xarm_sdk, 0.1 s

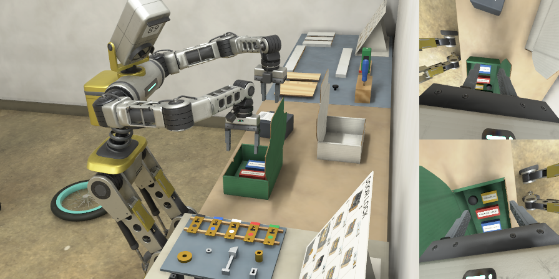R 467 -96 159, -1 -16 -99, -100 4 1, 88. L 524 141 252, -2 2 -100, 99 -17 -2, 40. Base. Camera 833 -1592 989, -27 85 -46, 96 28 -6
right.set_servo_cartesian([466.9, -96.0, 158.9, 179.6, -9.4, -92.4])
right.set_gripper_position(679)
left.set_servo_cartesian([524.3, 141.4, 251.6, -178.9, -1.1, 80.3])
left.set_gripper_position(310)
base.move(0.0, 0.0, 0.0)

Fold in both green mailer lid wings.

right.set_servo_cartesian([476.9, -133.1, 191.4, 178.9, -6.4, -92.4])
right.set_gripper_position(667)
left.set_servo_cartesian([536.4, 133.6, 252.6, -178.2, -0.1, 87.4])
